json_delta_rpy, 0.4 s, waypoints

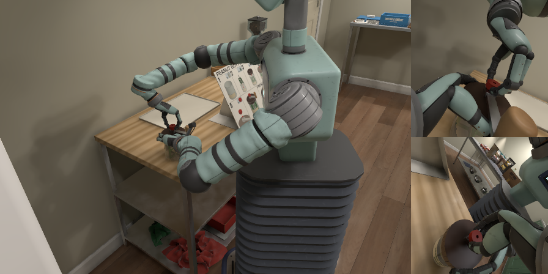R 426 -208 147, 0 0 -100, -99 14 0, 20, tips 12 24 104, 20 56 105, 5 56 105. L 426 -201 104, 0 -93 -37, -100 0 -1, 81, tips 13 17 100, 18 -92 102, 4 -91 104. Base. Camera 185 883 779, 8 -84 -53, -100 -7 -4

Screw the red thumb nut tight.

{"right": {"position": {"x": 0.2, "y": 0.1, "z": -0.9}, "rotation": {"roll": -0.1, "pitch": 0.1, "yaw": -34.2}, "grip": 0.06, "thumb": {"thumb_x": 3.0, "thumb_y": 21.0, "thumb_z": -7.0}, "index": {"index_x": -1.0, "index_y": -12.0, "index_z": -4.0}, "middle": {"middle_x": 0.0, "middle_y": -11.0, "middle_z": -4.0}}, "left": {"position": {"x": 0.0, "y": -0.2, "z": -0.9}, "rotation": {"roll": 0.1, "pitch": 0.6, "yaw": 0.0}, "thumb": {"thumb_x": 0.3, "thumb_y": -5.9, "thumb_z": 1.9}, "index": {"index_x": -2.3, "index_y": 12.9, "index_z": 3.8}, "middle": {"middle_x": 0.1, "middle_y": 8.7, "middle_z": 1.1}}, "base": {"forward": 0.0, "left": -0.1, "turn_left": 0.0}}
